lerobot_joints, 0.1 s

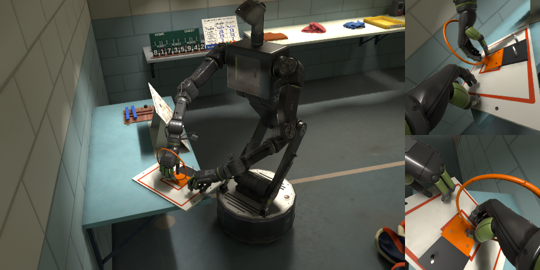R joints 68 0 -77 39 56 -52 24, 644 13 762, -12 -1 -99, 94 33 -11, 23, tips 15 28 125, 21 65 125, 4 66 125, -13 66 122, -28 69 109. L joints 39 21 -31 55 88 -45 -67, 630 139 737, 26 -32 -91, -57 71 -41, 28, tips 16 -27 124, 24 -69 125, 6 -70 125, -10 -40 66, -22 -39 59. Torso joints 380. Base. Camera 1428 1037 1724, -59 -62 -51, -70 71 -6
{"right_j1.pos": 67.8, "right_j2.pos": 0.1, "right_j3.pos": -76.6, "right_j4.pos": 39.1, "right_j5.pos": 55.7, "right_j6.pos": -51.6, "right_j7.pos": 23.7, "right_grip.pos": 24, "right_thumb_x.pos": 15.2, "right_thumb_y.pos": 27.8, "right_thumb_z.pos": 124.7, "right_index_x.pos": 20.9, "right_index_y.pos": 65.3, "right_index_z.pos": 125.1, "right_middle_x.pos": 4.2, "right_middle_y.pos": 65.6, "right_middle_z.pos": 125.1, "right_ring_x.pos": -12.5, "right_ring_y.pos": 66.4, "right_ring_z.pos": 121.7, "right_little_x.pos": -28.1, "right_little_y.pos": 69.0, "right_little_z.pos": 109.3, "left_j1.pos": 39.3, "left_j2.pos": 21.2, "left_j3.pos": -30.9, "left_j4.pos": 54.5, "left_j5.pos": 88.2, "left_j6.pos": -45.0, "left_j7.pos": -66.7, "left_grip.pos": 29, "left_thumb_x.pos": 15.7, "left_thumb_y.pos": -26.9, "left_thumb_z.pos": 123.6, "left_index_x.pos": 24.0, "left_index_y.pos": -69.3, "left_index_z.pos": 125.3, "left_middle_x.pos": 6.5, "left_middle_y.pos": -69.5, "left_middle_z.pos": 125.0, "left_ring_x.pos": -10.0, "left_ring_y.pos": -40.3, "left_ring_z.pos": 65.7, "left_little_x.pos": -21.6, "left_little_y.pos": -39.0, "left_little_z.pos": 59.5, "t1.pos": 380.1, "forward.pos": 0.0, "left.pos": 0.0, "turn_left.pos": 0.0}

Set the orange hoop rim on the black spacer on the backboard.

{"right_j1.pos": 67.0, "right_j2.pos": -1.5, "right_j3.pos": -76.4, "right_j4.pos": 35.7, "right_j5.pos": 55.7, "right_j6.pos": -49.5, "right_j7.pos": 22.2, "right_grip.pos": 24, "right_thumb_x.pos": 15.3, "right_thumb_y.pos": 27.5, "right_thumb_z.pos": 124.7, "right_index_x.pos": 20.9, "right_index_y.pos": 65.5, "right_index_z.pos": 125.2, "right_middle_x.pos": 4.3, "right_middle_y.pos": 65.7, "right_middle_z.pos": 125.1, "right_ring_x.pos": -12.6, "right_ring_y.pos": 66.3, "right_ring_z.pos": 121.8, "right_little_x.pos": -28.0, "right_little_y.pos": 68.9, "right_little_z.pos": 109.2, "left_j1.pos": 39.0, "left_j2.pos": 20.7, "left_j3.pos": -30.6, "left_j4.pos": 53.4, "left_j5.pos": 88.7, "left_j6.pos": -44.9, "left_j7.pos": -68.3, "left_grip.pos": 41, "left_thumb_x.pos": 13.7, "left_thumb_y.pos": -14.9, "left_thumb_z.pos": 125.6, "left_index_x.pos": 24.0, "left_index_y.pos": -69.5, "left_index_z.pos": 125.3, "left_middle_x.pos": 6.4, "left_middle_y.pos": -69.7, "left_middle_z.pos": 125.1, "left_ring_x.pos": -10.1, "left_ring_y.pos": -40.4, "left_ring_z.pos": 65.8, "left_little_x.pos": -21.3, "left_little_y.pos": -39.1, "left_little_z.pos": 59.5, "t1.pos": 379.9, "forward.pos": 0.0, "left.pos": 0.0, "turn_left.pos": 0.0}
